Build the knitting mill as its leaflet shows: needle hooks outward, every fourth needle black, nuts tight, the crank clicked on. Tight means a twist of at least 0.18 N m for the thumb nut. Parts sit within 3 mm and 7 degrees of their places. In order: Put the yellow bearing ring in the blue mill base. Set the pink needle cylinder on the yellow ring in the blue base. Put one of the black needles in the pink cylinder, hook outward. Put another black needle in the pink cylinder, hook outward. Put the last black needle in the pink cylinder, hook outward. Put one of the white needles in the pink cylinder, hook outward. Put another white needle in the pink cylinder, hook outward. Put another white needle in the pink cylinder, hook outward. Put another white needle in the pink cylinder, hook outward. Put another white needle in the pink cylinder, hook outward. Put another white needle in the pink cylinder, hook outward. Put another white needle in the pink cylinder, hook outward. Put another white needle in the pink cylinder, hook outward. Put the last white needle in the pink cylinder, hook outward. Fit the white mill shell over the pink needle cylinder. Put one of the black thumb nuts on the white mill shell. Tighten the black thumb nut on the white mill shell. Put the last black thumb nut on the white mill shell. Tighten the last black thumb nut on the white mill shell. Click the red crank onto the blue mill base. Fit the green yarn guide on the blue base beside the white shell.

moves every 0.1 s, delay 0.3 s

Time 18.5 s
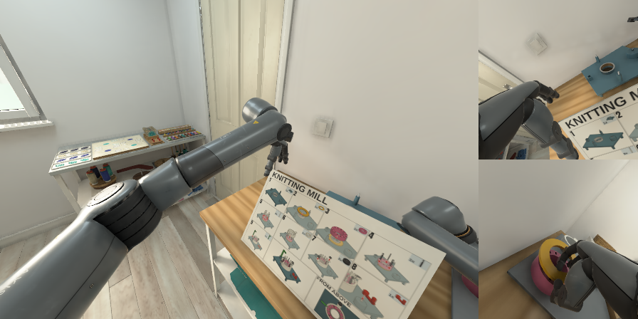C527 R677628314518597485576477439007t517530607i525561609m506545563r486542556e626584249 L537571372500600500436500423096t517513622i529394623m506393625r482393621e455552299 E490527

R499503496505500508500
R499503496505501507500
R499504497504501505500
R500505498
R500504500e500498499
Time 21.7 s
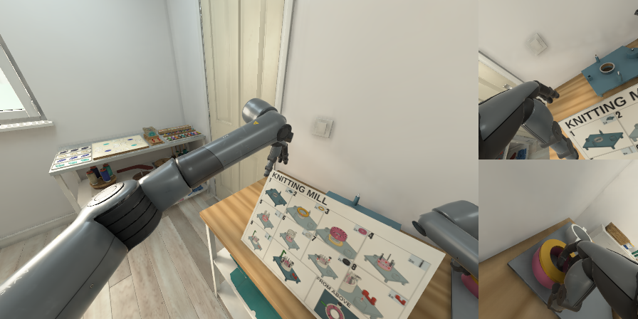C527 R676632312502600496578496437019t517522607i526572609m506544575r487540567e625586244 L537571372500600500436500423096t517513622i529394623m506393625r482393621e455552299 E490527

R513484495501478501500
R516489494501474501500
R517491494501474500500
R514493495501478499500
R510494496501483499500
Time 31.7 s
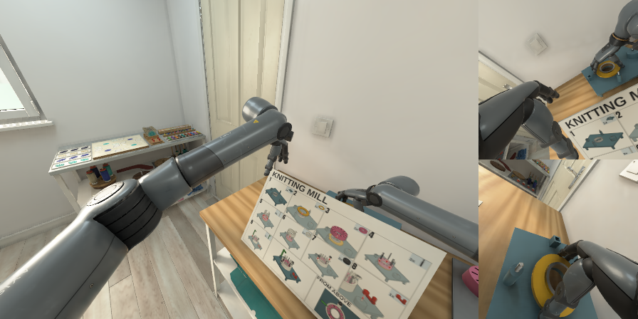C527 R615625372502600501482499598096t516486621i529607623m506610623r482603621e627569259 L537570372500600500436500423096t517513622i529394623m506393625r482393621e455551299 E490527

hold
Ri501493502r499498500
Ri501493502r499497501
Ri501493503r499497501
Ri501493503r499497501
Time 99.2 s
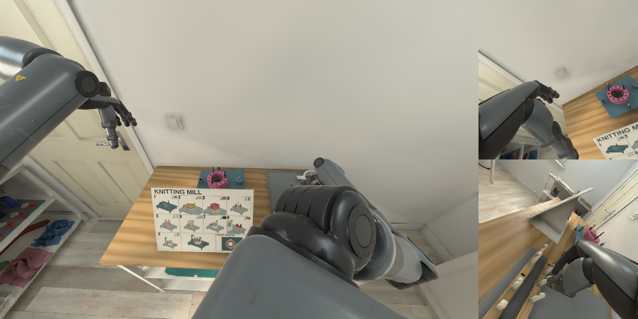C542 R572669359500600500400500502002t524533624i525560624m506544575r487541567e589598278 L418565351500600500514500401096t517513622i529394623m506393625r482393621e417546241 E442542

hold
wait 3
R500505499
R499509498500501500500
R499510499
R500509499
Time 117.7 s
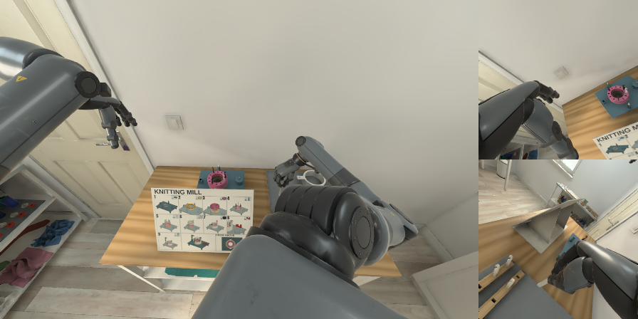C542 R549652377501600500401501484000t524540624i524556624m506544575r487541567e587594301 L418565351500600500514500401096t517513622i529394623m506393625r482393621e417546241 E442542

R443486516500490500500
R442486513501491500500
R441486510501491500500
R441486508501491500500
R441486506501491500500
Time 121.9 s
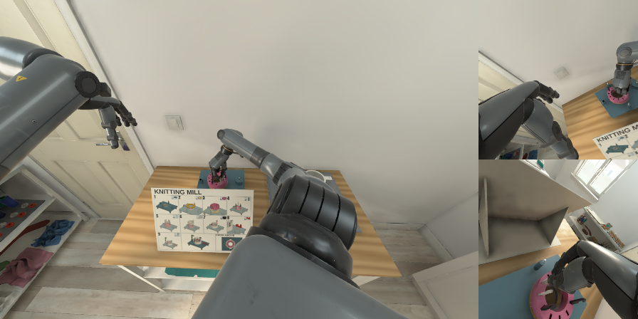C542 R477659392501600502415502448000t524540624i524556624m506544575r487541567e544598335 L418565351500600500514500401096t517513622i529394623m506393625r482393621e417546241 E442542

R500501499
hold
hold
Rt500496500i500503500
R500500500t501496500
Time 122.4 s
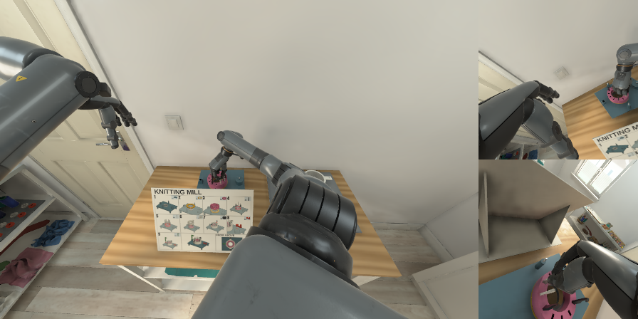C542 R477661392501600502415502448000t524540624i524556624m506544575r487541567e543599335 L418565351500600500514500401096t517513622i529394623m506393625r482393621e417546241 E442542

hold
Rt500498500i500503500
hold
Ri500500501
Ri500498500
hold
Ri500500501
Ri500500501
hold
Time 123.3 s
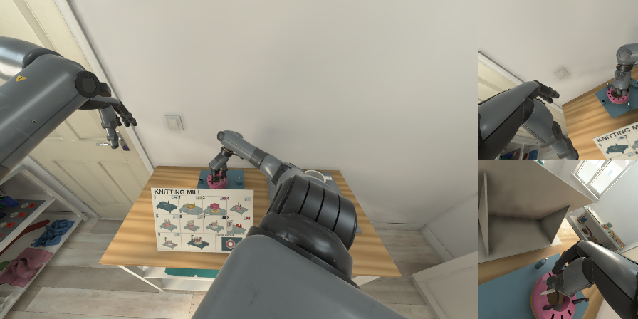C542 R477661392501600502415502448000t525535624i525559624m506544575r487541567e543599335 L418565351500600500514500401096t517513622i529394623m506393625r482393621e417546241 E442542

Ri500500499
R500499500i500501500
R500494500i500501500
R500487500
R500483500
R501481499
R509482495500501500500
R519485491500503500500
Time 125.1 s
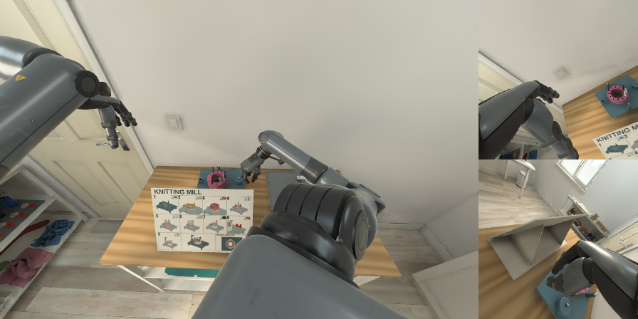C542 R522646372500600502404501471000t525535624i525559624m506544575r487541567e586594304 L418565351500600500514500401096t517513622i529394623m506393625r482393621e417546241 E442542

R556517475499509500500
R555519476499508499500
R554521476500508499500e498507462
R554523476500509500500e492512465
R553524476499509500500e488515471
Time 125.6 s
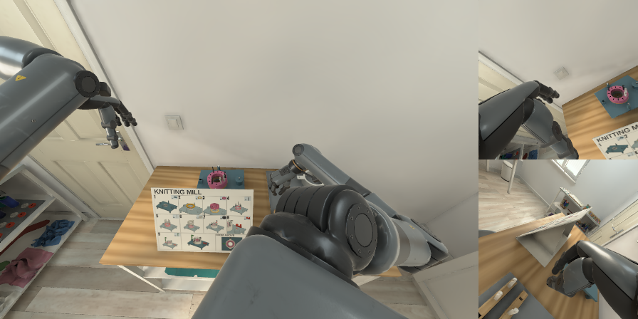C542 R556654357500600501401500488000t525535624i525559624m506544575r487541567e594591280 L418565351500600500514500401096t517513622i529394623m506393625r482393621e417546241 E442542

R549522477499507500500e491509479
R535521483500505500500
R521517490500503499500
R509510496
hold
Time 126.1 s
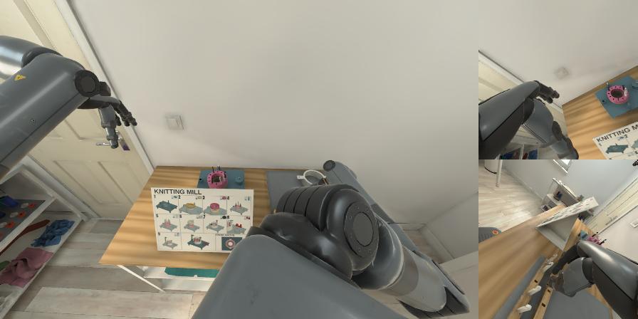C542 R579665346499600501400499501000t525535624i525559624m506544575r487541567e589596266 L418564351500600500514500401096t517513622i529394623m506393625r482393621e417546241 E442542

hold
R499500500500501500500
hold
R500500500t500496500i500503500
hold
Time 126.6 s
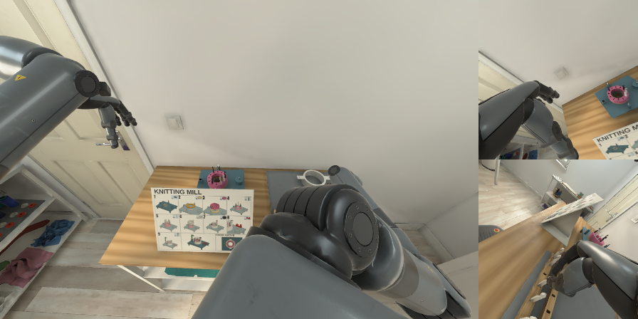C542 R581668345500600500400500503000t525535624i525559624m506544575r487541567e589597265 L418564351500600500514500401096t517513622i529394623m506393625r482393621e417546241 E442542

Ri500503500
hold
hold
hold
hold
hold
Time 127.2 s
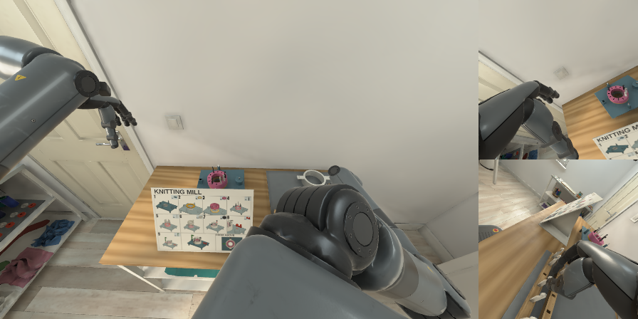C542 R581668345500600500400500503005t525531624i525563624m506544575r487541567e589597265 L418564351500600500514500401096t517513622i529394623m506393625r482393621e417546241 E442542

hold
hold
R499505501
R497510501499501500500
R498513501
R499512501
R500507500
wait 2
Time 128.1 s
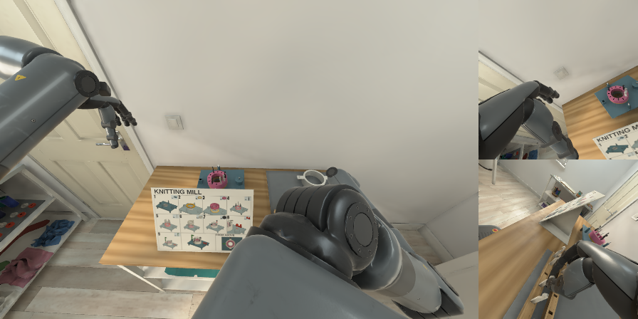C542 R581672346500600499400500504005t525531624i525563624m506544575r487541567e588599267 L418564351500600500514500401096t517513622i529394623m506393625r482393621e417546241 E442542

hold
Rt500504501i500497500
Ri500495499
Rt500506500i500495499
Rt500506499i500494498
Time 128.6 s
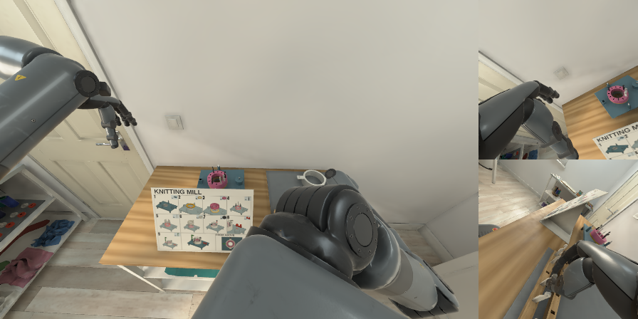C542 R581673346500600500400500504005t525531624i525563624m506544575r487541567e588599267 L418564351500600500514500401096t517513622i529394623m506393625r482393621e417546241 E442542

Rt500504499i500495498
Ri500495498
Rt500503499
Rt500504498
Rt500505498
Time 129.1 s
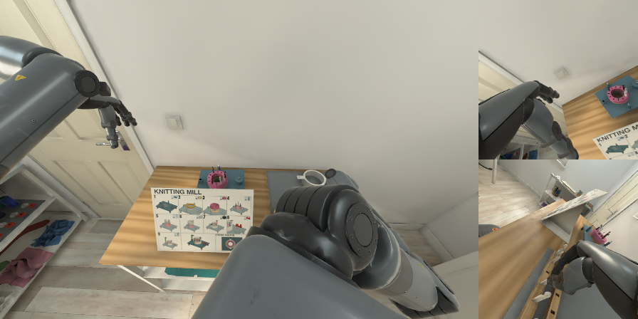C542 R581673346500600500400500504000t525538624i524555623m506544575r487541567e588599267 L418564351500600500514500401096t517513622i529394623m506393625r482393621e417546241 E442542

Rt500506498i500497500
Rt500508498
hold
hold
R500496500
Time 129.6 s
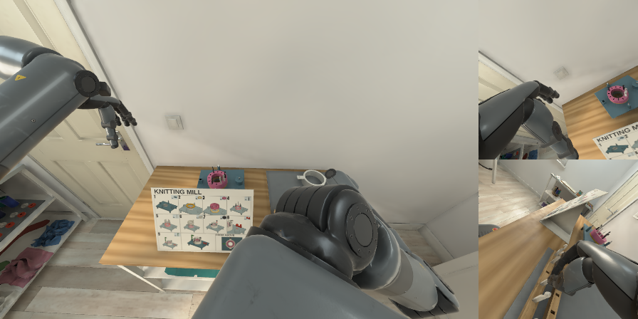C542 R581673346500600500400500504000t524539623i524556624m506544575r487541567e588599267 L418564351500600500514500401096t517513622i529394623m506393625r482393621e417546241 E442542

R500492500
R500487500
R499483500
R500479500
R500477499e499499495
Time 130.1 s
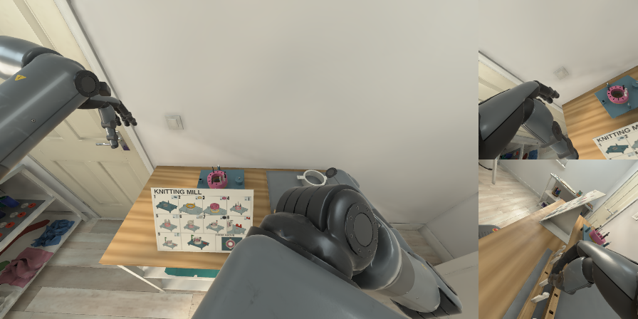C542 R581669346500600500400500504000t524540623i524557624m506544575r487541567e588598266 L418564351500600500514500401096t517513622i529394623m506393625r482393621e417546241 E442542

R500475500e495504495
R497473501e498502496
R486469506
R471467511500499500500
R456476518
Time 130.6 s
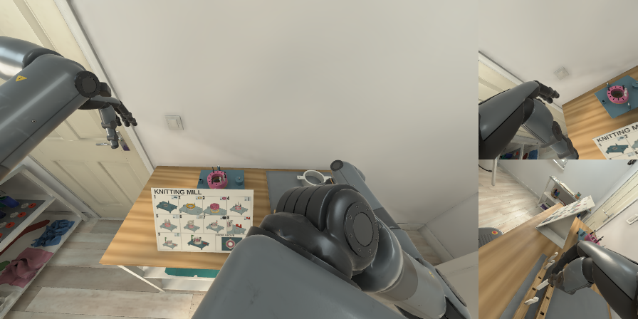C542 R580657346500600500400500504000t524540623i524557624m506544575r487541567e588597264 L418565351500600500514500401096t517513622i529394623m506393625r482393621e417546241 E442542

R447487522500499500500
R443492524500499500500
R443493524500499500500
R443493523501499500500
R444492522501499500500
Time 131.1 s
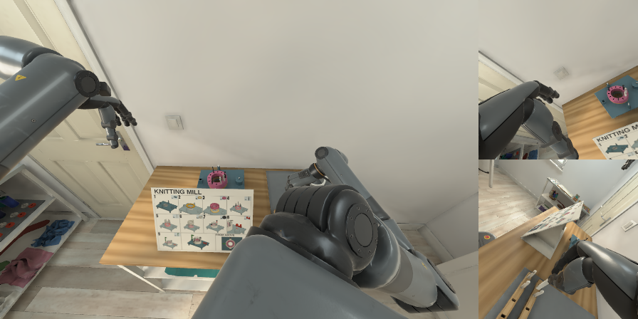C542 R557646355501600500400501502000t524540623i524557624m506544575r487541567e588599271 L418564351500600500514500401096t517513622i529394623m506393625r482393621e417546241 E442542

R444491522501499500500
R443492523500499500500
R443492524500499500500
R444492523501499500500
R444492523501499500500
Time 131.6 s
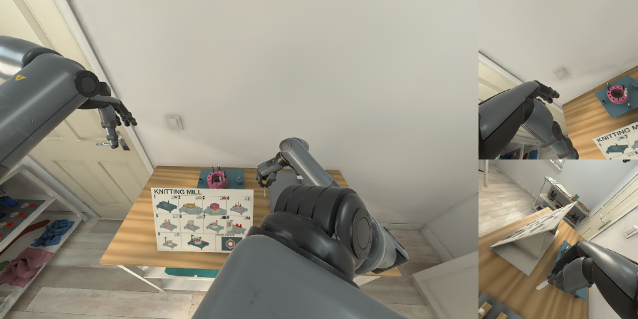C542 R526642368501600500400501500000t524540623i524557624m506544575r487541567e582604290 L418564351500600500514500401096t517513622i529394623m506393625r482393621e417546241 E442542

R444492523501499500500
R443492523501499500500e466503540
R443492522501499500500
R444494522501499500500
R448500521501499500500
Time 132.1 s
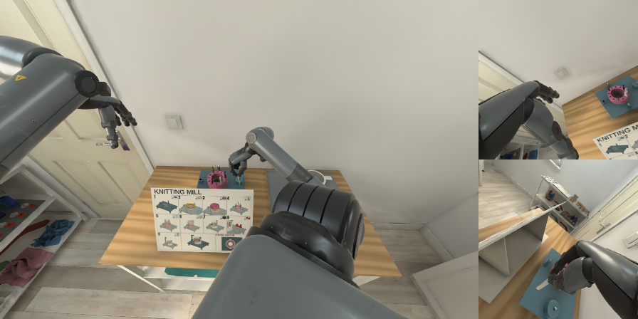C542 R495638381502600500400502498000t524540623i524557624m506544575r487541567e568606313 L418564351500600500514500401096t517513622i529394623m506393625r482393621e417546241 E442542

R463516515
R479531508
R492535502
R499528500
R501515499500499500500
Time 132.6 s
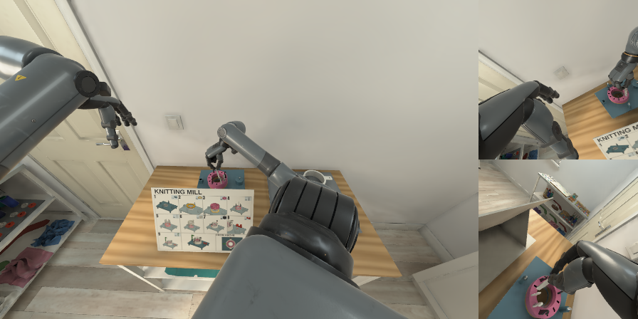C542 R472643390503600501400503497000t524540623i524557624m506544575r487541567e551605326 L418565351500600500514500401096t517513622i529394623m506393625r482393621e418546241 E442542

R501505499
hold
hold
hold
hold
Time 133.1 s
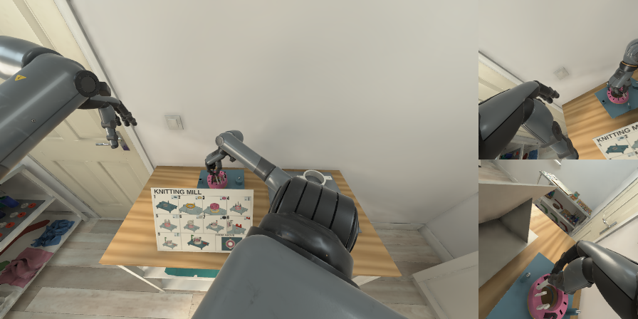C542 R472651390503600501400503496000t524540623i524557624m506544575r487541567e550607325 L418564351500600500514500401096t517513622i529394623m506393625r482393621e417546241 E442542

hold
R500500500500501502500
R500500500500501506500
R501500500500501508500
R501500500500502508500
R501501500500502506500
R500502500
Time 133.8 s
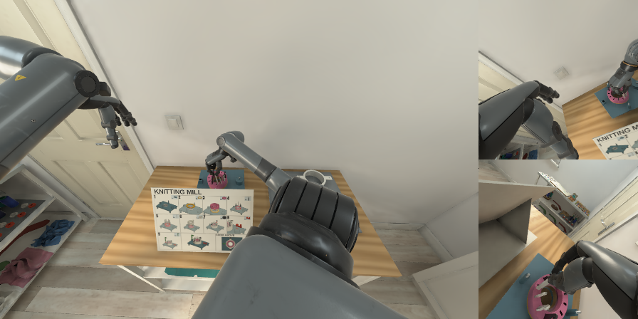C542 R472651390497600501400497497000t524540623i524557624m506544575r487541567e551608323 L418564351500600500514500401096t517513622i529394623m506393625r482393621e417546241 E442542

hold
R500502500
R500502500
hold
R500501500
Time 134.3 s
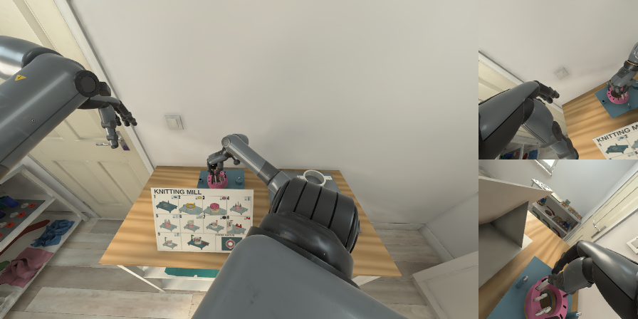C542 R472652390491600501400491499000t524540623i524557624m506544575r487541567e551610321 L418564351500600500514500401096t517513622i529394623m506393625r482393621e417546241 E442542

R500502500
R500503500
R500504500
R500505499
R500506499
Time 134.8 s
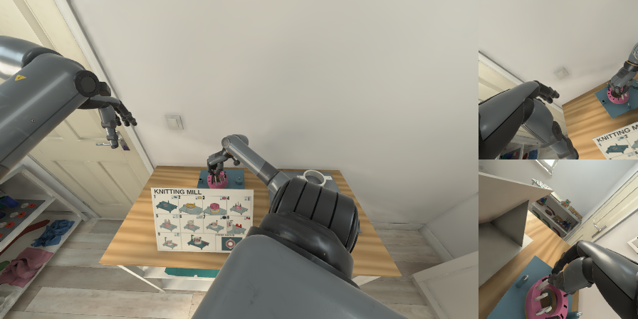C542 R472653390491600501400491499000t524540623i524557624m506544575r487541567e551610321 L418564351500600500514500401096t517513622i529394623m506393625r482393621e417546241 E442542

R500506500
R500505500
R500505500
R500506499
R500506499
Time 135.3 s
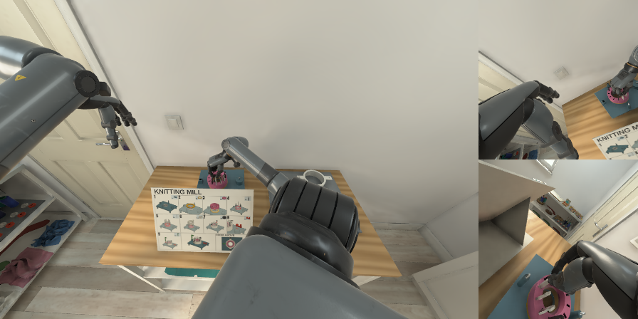C542 R472656390491600501400491499000t524540623i524557624m506544575r487541567e550610321 L418564351500600500514500401096t517513622i529394623m506393625r482393621e417546241 E442542

R501505500
R500505500
R500505500
R500505500
R500503500
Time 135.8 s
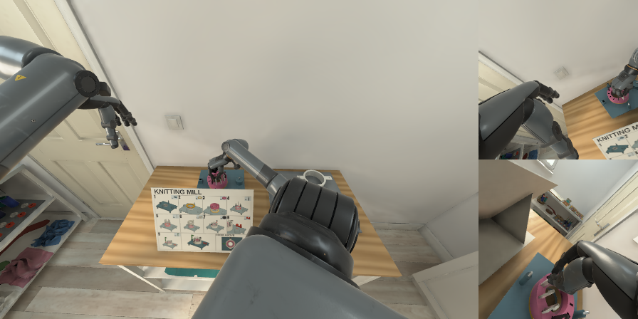C542 R472659390491600501400491499000t524540623i524557624m506544575r487541567e550611320 L418564351500600500514500401096t517513622i529394623m506393625r482393621e417546241 E442542

hold
hold
Rt500493501i500503500
Rt501494500
Rt502494500
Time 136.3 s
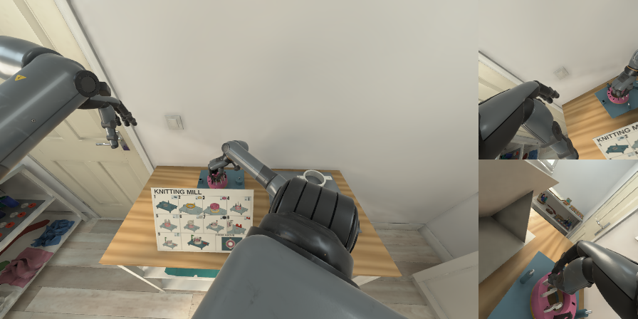C542 R472660390491600501400491499000t524540623i524557624m506544575r487541567e549611320 L418564351500600500514500401096t517513622i529394623m506393625r482393621e417546241 E442542

Rt501497500i500502500
Rt500499501i500500501
Rt499501500i500499500
Ri500499500
Rt499501500
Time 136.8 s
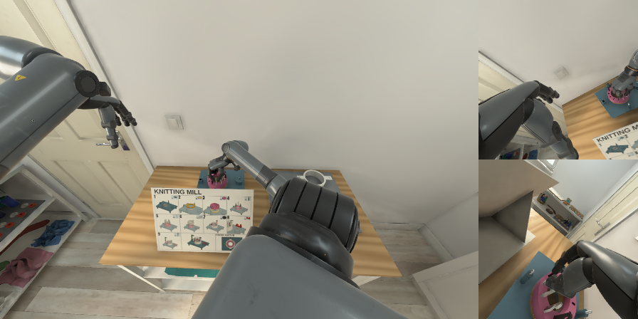C542 R472660390491600501400491499002t525533624i525560624m506544575r487541567e549611320 L418564351500600500514500401096t517513622i529394623m506393625r482393621e417546241 E442542

hold
hold
hold
hold
R500494500
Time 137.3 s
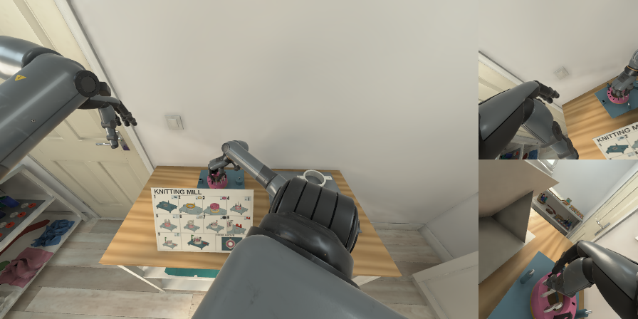C542 R472660390491600501400491499001t524534624i525559624m506544575r487541567e549611320 L418564351500600500514500401096t517513622i529394623m506393625r482393621e417546241 E442542

R500488500
R500483500
R501481499
R509485495
R518491490
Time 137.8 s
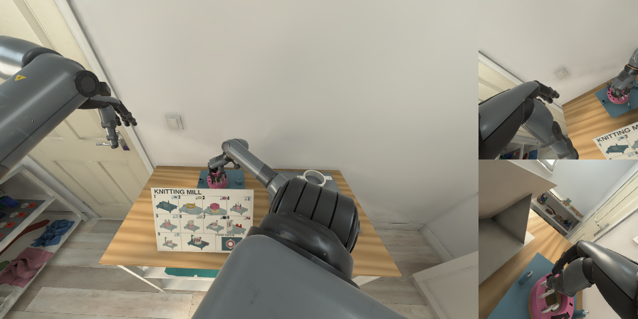C542 R472656390491600501400491499001t524534624i525559624m506544575r487541567e550610320 L418564351500600500514500401096t517513622i529394623m506393625r482393621e417546241 E442542

R533499483
R547506477500501499500
R555509473500501498500e535500464
R556509472e533498462
R555509472499500498500e531495462
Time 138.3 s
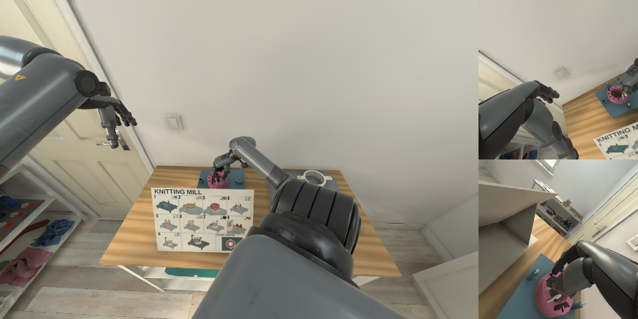C542 R486653383491600501400491500001t524535624i525559624m506544575r487541567e563610312 L418565351500600500514500401096t517513622i529394623m506393625r482393621e418546241 E442542

R555510473
R554510473499501498500
R555510473499501498500
R555510473499500498500
R555510472499500498500
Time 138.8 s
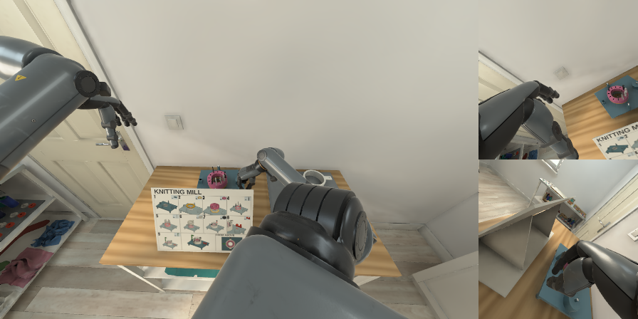C542 R516658369494600501400494501001t524535624i525559624m506544575r487541567e579607291 L418565351500600500514500401096t517513622i529394623m506393625r482393621e417546241 E442542

R555510473
R555509473500501498500
R554509474
R550510475499500498500
R537512481499500498500
